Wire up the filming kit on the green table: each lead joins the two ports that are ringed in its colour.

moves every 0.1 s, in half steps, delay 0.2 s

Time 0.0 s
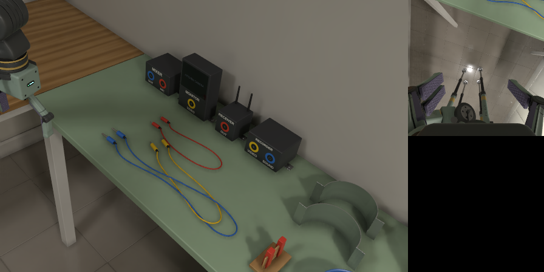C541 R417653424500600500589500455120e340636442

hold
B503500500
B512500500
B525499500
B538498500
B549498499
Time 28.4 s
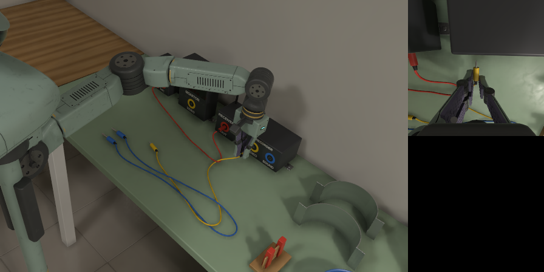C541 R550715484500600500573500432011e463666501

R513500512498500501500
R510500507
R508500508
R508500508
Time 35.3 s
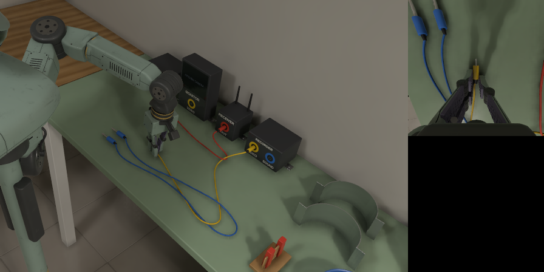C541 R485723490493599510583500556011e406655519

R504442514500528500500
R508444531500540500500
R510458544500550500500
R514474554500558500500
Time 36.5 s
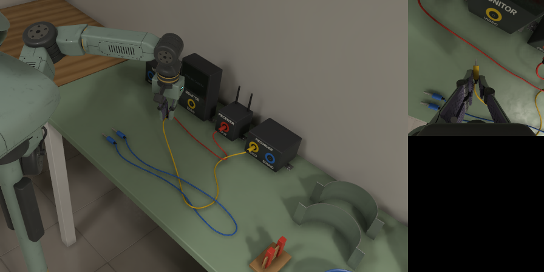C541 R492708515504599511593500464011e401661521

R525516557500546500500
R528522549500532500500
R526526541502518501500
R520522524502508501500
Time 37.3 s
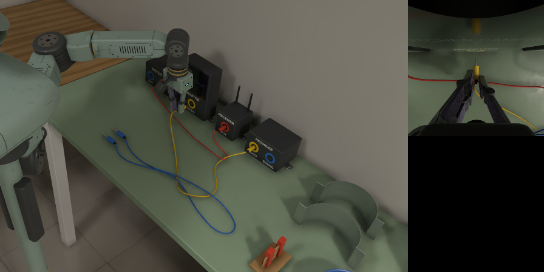C541 R500715532509599509571500429011e405669523

hold
R500500500
hold
R505500505
R511500512500498500500
R513500512
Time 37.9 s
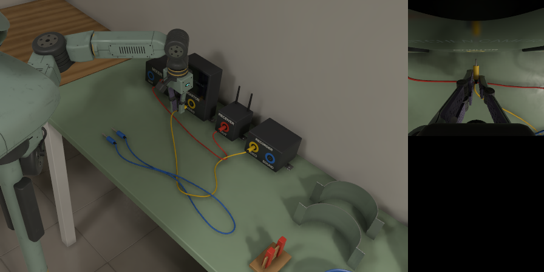C541 R500715532509599509571500429011e405669523

R510500509
R506500508
R506500508
R508500508502500499500
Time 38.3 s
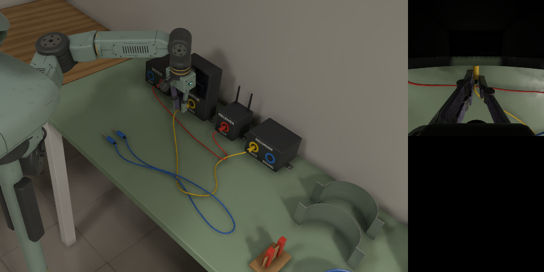C541 R502715534509599509571500430011e407669523

R508500508
R510500509503500497500
R511500512504500495500
R511498512505500495500
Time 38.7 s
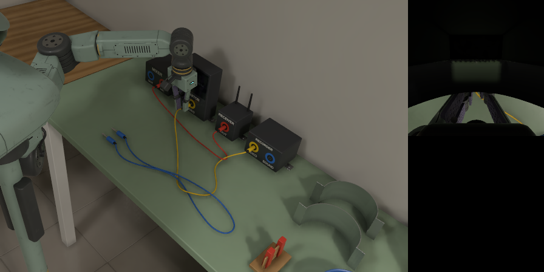C541 R503715535509599510571500430011e409669523

R513498514
R515498515
R513498514504500495500
hold
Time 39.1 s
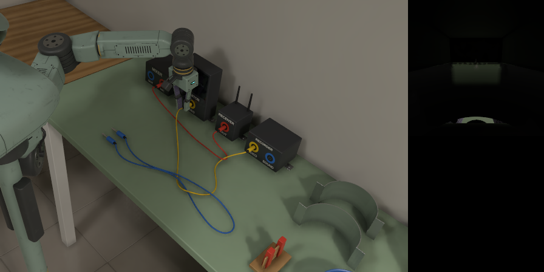C541 R505715537510599511571501430011e409669523

hold
R507498506503500497500
R502498501501500498500
R499498498
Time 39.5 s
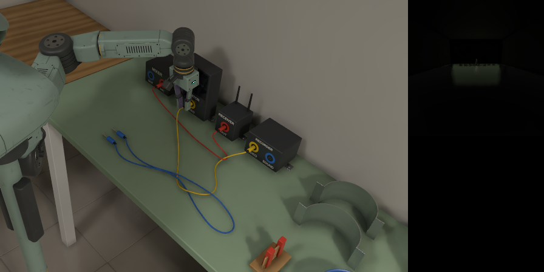C541 R505715537510599511571500430011e410669523

R497498497
hold
R497498497500500500500
hold
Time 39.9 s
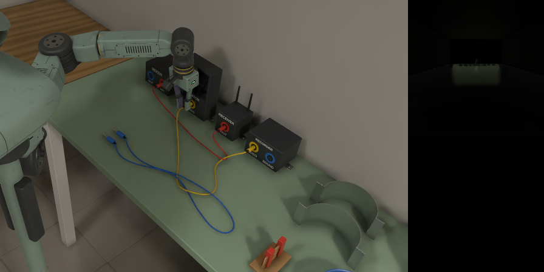C541 R505715537511599511571500430011e409669523

hold
R499498498499500502519
R499496498
R494490492
R485482485500498500500
R466472472500488500500
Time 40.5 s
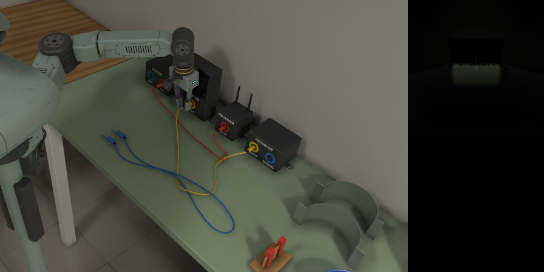C541 R505715537510599511571500430015e409669523

R449468459500476500500
R439474452498458501500
R437484451496444501500
R440496456496436501500e462486493
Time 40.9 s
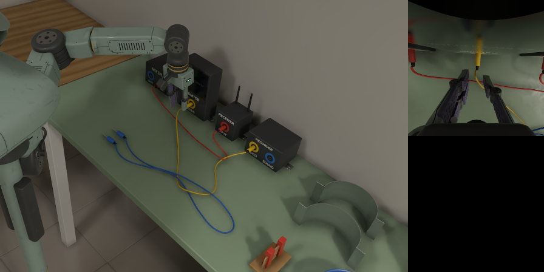C541 R498710531510599512577500436030e404666522

R444500461498434501500e466490495
R448504462495432503500e471486494
R450506465495432503500
R450506465496432501500
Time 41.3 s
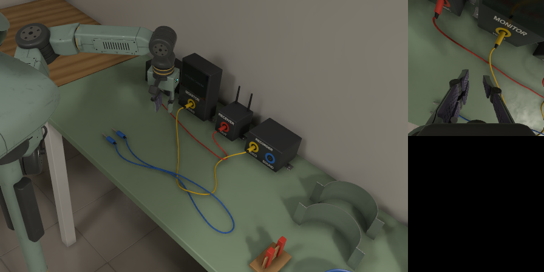C541 R486708522504599513596499473030e395662521

R452506465496434499500
R450506465496434499500
R448506464496434501500
R448506464498438501500
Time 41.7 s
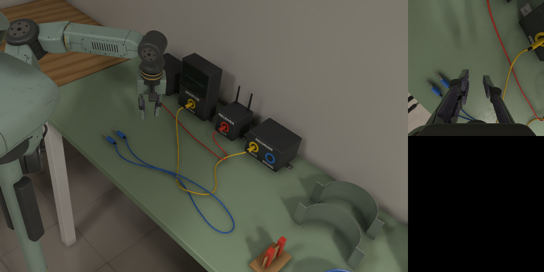C541 R476709515498599511598499521030e388659519

R450506465498444499500
R453504468498454499500
R460504472498464499500
R471504479498476499500
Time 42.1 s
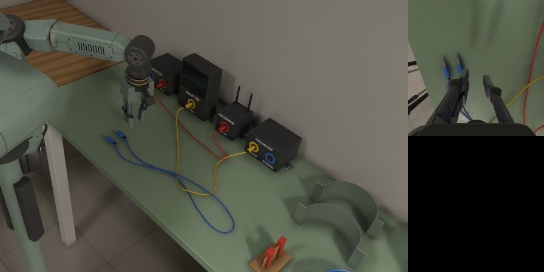C541 R465710507494599508579499561030e379655515

R481502486498486499500
hold
R499500498
hold
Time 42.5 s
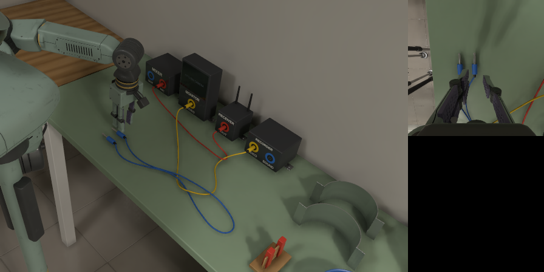C541 R459711503494600506566499575030e373654513

hold
R500510500
R500520500
R500536500
R500544500
